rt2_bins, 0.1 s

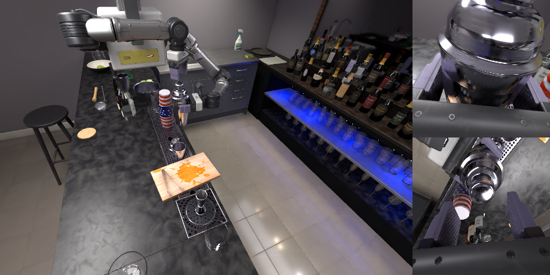R 430 121 1406, 1 0 -100, 71 -71 1, 64. L 430 118 1251, -10 -99 0, -99 10 0, 83. Base. Camera 1200 -105 1745, -67 33 -67, 40 91 5

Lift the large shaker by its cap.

0 128 128 122 128 128 128 81 128 128 128 128 128 128 56 128 128 128
